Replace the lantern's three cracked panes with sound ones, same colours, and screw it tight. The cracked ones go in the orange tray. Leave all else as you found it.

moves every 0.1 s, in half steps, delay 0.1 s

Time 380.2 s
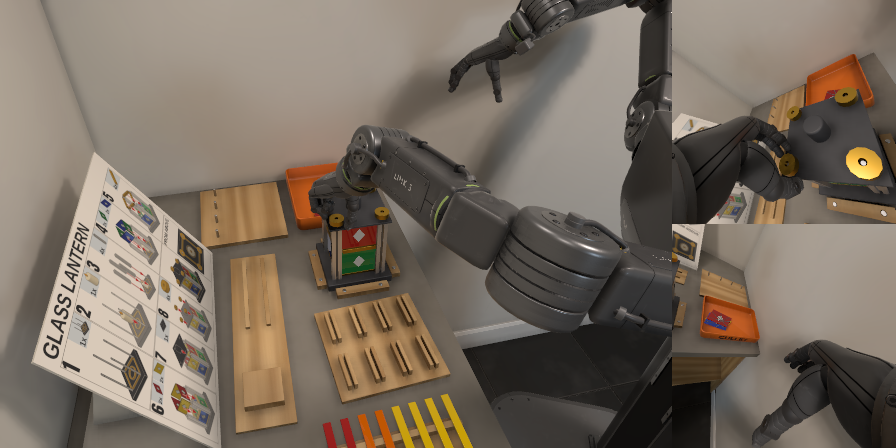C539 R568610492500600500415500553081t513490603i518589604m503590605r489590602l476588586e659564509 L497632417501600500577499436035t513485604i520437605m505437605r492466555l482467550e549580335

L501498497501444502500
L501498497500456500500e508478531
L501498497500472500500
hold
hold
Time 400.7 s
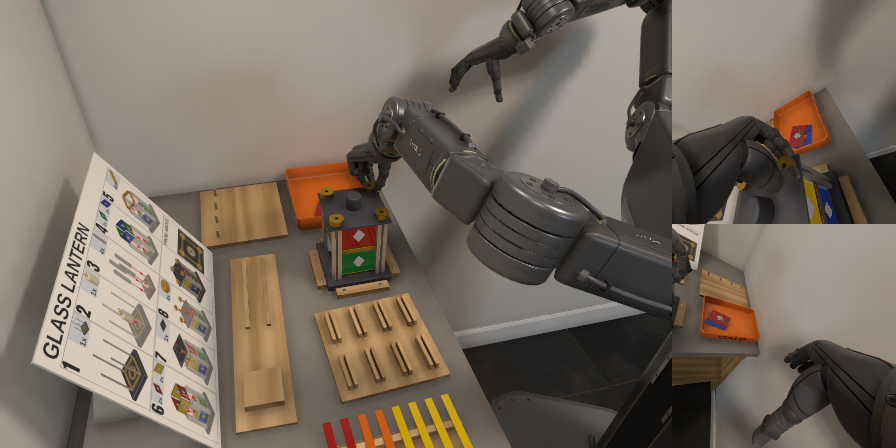C539 R568610492500600500415500553081t513490603i518589604m503590605r489590602l476588586e658563509 L514632442500600500554500416014t515473604i520449604m506443605r491464547l482465542e547582350

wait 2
L497498497
L501498497
hold
Lt495477489i499503499
hold
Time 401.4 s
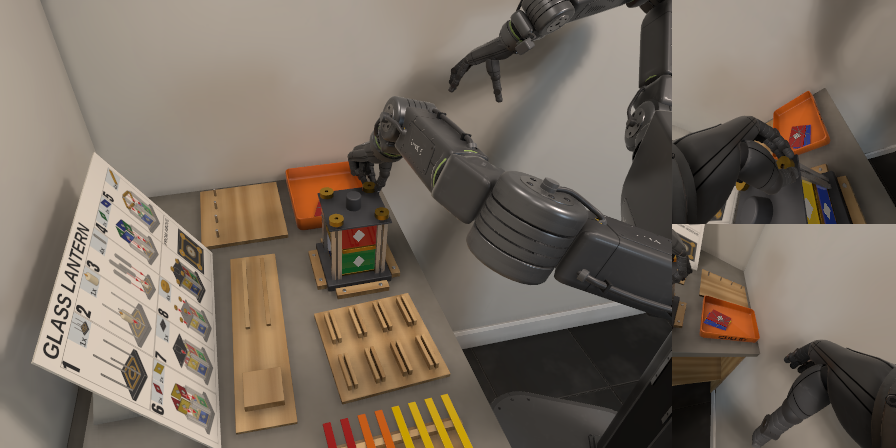C539 R568610492500600500415500553081t513490603i518589604m503590605r489590602l476588586e658563509 L514632442500600500554500416013t513472603i520451603m506442605r491464547l482465542e547582350

hold
Lt497487495i500501500m499508497
Lt500499500i500501500m500501500
Lt500501500i500499500m500499500
Lt500501500i500499500
Lt499501500i500498500m500498500
Lt499502500i500497500m500497500
Lt499509500i500490501m500493500r500501502l500501501
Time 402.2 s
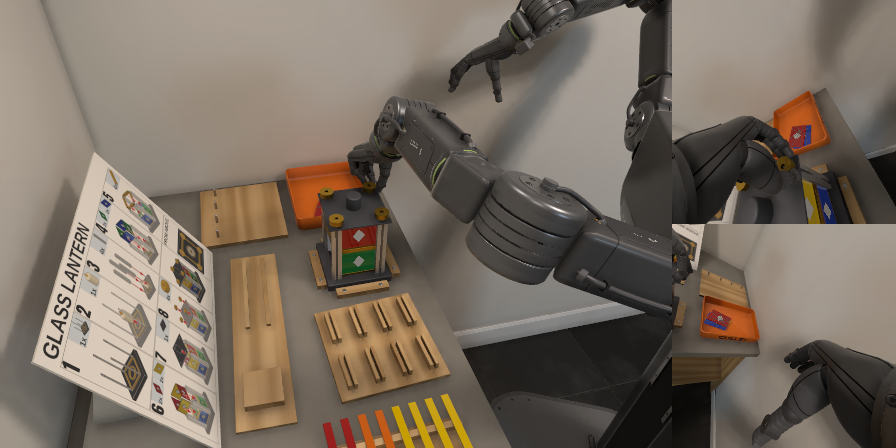C539 R568610492500600500415500553081t513490603i518589604m503590605r489590602l476588586e658563509 L514632442500600500554500416018t513475604i519449604m506440605r491464547l482465542e547582350

Lt499511500i500488501m500495500r500502505l501502505
L501500497t499508500i500492501m500498500r500500504l500501503
Lt500503500m499502500r500500503l501502503
Lr500500502l500501504
hold
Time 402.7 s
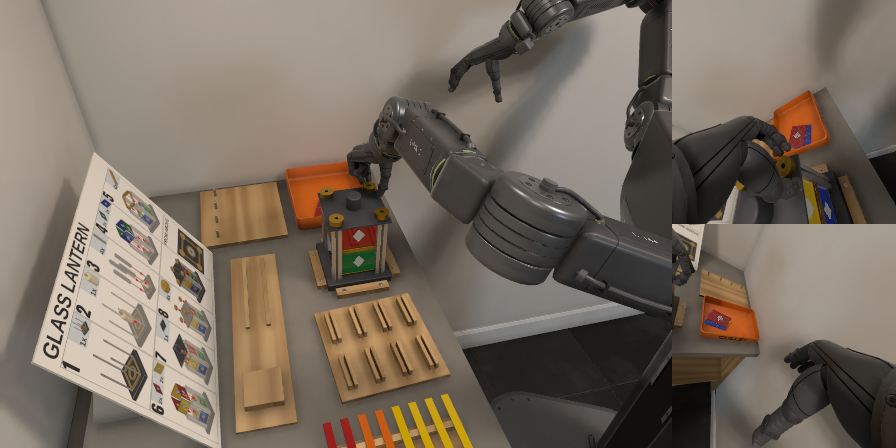C539 R568610492500600500415500553081t513490603i518589604m503590605r489590602l476588586e659564509 L514632442500600500554500416035t512485604i519438605m505436605r491465552l482467546e547582350

Li500499501r500500502
Lr500500502
L501498497500496500500
L499496496500490500500
L499496496500478500500r500500501
L499498496500462500500
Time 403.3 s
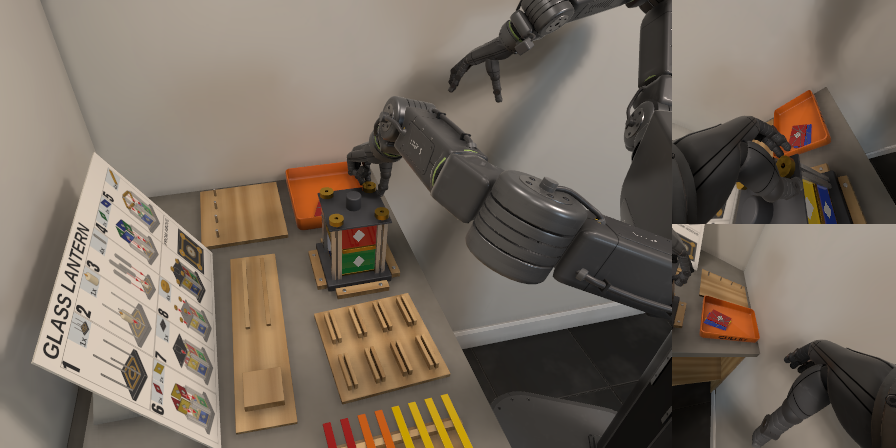C539 R568610492500600500415500553081t513490603i518589604m503590605r489590602l476588586e659564509 L514632442500600500556500417035t512484604i520437606m505437605r491466555l482468550e547581350

L499498496500446500500
L500500494500438500500e521460533
L498498494501434502500
L498498494501436502500
L499498496501442502500
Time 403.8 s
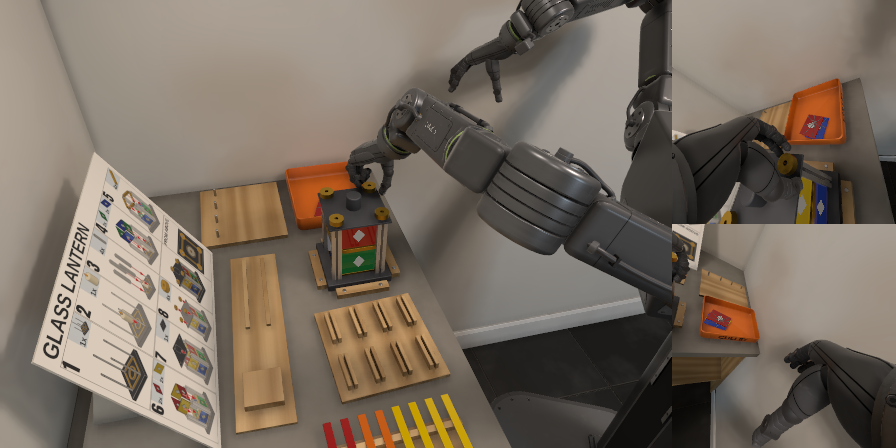C539 R568610492500600500415500553081t513490603i518589604m503590605r489590602l476588586e659564509 L513632441501600500582499443035t512484604i520437606m505437605r491466555l482467550e551575355

L499498496500456500500
L501498496500472500500
L501498496500486500500
hold
hold
